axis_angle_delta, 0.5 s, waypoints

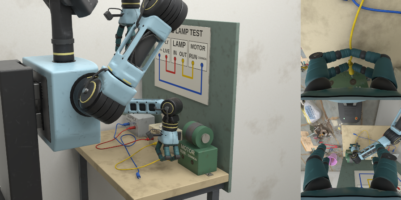R 285 14 477, 0 0 -100, 0 100 0, 112, tips 19 -66 131, 19 66 131, -19 66 131, -19 -66 131. L 447 55 30, -11 0 -99, 16 99 -2, 0, tips 19 5 108, 19 -5 108, -19 -11 107, -19 10 107. Base. Camera -307 -1123 635, 49 84 -25, 86 -50 0

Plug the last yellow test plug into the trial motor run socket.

right position: 0.0 0.0 0.0
left position: 1.6 -0.1 -0.1; rotation: 0.21 -0.83 -0.51 1.0; thumb: 0.0 -1.3 -1.1; index: 0.0 1.8 -1.6; middle: 0.0 1.6 -1.4; ring: 0.0 -1.6 -1.4
base: 0.0 0.0 0.0
